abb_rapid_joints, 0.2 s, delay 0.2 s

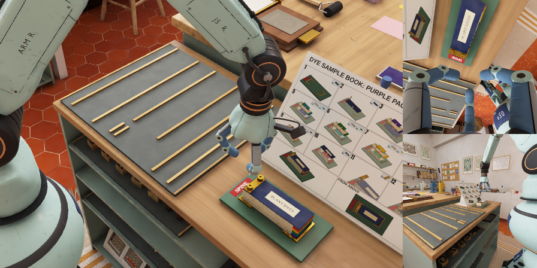R joints 35 25 109 5 41 150, 379 -267 170, 0 -1 -100, -99 14 0, 40, tips 0 -28 133, 24 14 132, -24 14 133. Torso joints 303. Base. Camera -174 -639 880, 53 48 -70, 70 -72 3
MoveAbsJ [34.6,25.0,109.0,4.8,41.0,150.1], vmax, fine, tool0;
g_MoveTo 40.0;
Set_thumb [0.0,-28.2,132.5];
Set_index [24.1,14.0,132.5];
Set_middle [-24.3,13.8,132.9];
Set_torso [302.9];
Set_base [0.0,0.0,0.0];

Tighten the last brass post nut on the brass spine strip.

Stop;
